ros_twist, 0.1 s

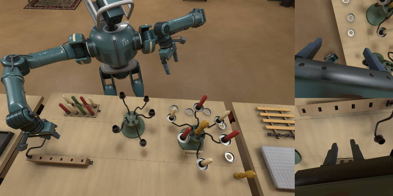R 518 -400 172, 0 1 -100, -17 -99 -1, 34. L 328 287 310, 30 30 -91, 72 -69 1, 110. Base. Camera 851 -12 846, -54 16 -83, 27 96 1

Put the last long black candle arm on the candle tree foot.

right_twist: {linear: {x: 0.038, y: -0.275, z: -0.048}, angular: {x: 0.00, y: -0.08, z: -0.27}}
right_gripper: {position: 0.034}
left_twist: {linear: {x: 0.000, y: 0.000, z: 0.000}, angular: {x: 0.00, y: 0.00, z: 0.00}}
left_gripper: {position: 0.110}
cmd_vel: {linear: {x: 0.000, y: 0.000}, angular: {z: 0.00}}
